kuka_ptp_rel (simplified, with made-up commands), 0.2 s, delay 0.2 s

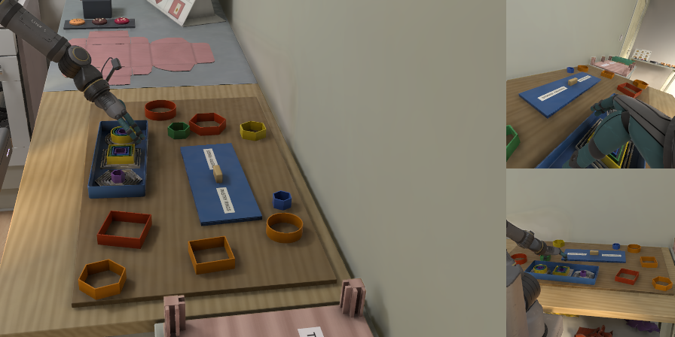R joints -82 31 -72 125 -35 22 139, 504 15 937, 54 10 -84, 21 -98 2, 81, tips 12 -11 103, 18 89 104, 4 89 105. Torso joints 516. Base. Camera 517 -1439 1661, 17 85 -50, 98 -17 3

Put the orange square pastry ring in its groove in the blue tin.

PTP_REL {A1 16.23, A2 0.23, A3 9.89, A4 -8.26, A5 5.23, A6 3.28, A7 -12.12}
